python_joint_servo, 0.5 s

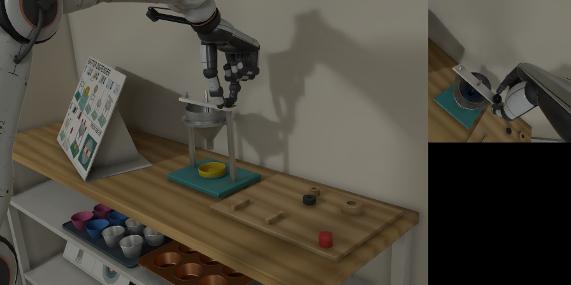R joints -37 22 75 -20 53 -5, 630 439 232, 1 0 -100, 86 51 1, 18, tips 20 39 177, 23 94 178, 9 63 99, -14 59 89, -30 57 80. Torso joints 490. Camera 171 -675 539, 33 88 -33, 92 -38 -8
arm.servo_j([-0.647, 0.382, 1.311, -0.344, 0.930, -0.092])
arm.gripper.move(0.018)
arm.move_thumb(0.020, 0.039, 0.177)
arm.move_index(0.023, 0.094, 0.178)
arm.move_middle(0.009, 0.063, 0.099)
arm.move_ring(-0.014, 0.059, 0.089)
arm.move_little(-0.030, 0.057, 0.080)
torso.move(0.490)

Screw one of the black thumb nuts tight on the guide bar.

arm.servo_j([-0.647, 0.383, 1.310, -0.345, 0.931, -0.093])
arm.gripper.move(0.000)
arm.move_thumb(0.006, 0.057, 0.177)
arm.move_index(0.038, 0.077, 0.176)
arm.move_little(-0.030, 0.058, 0.080)
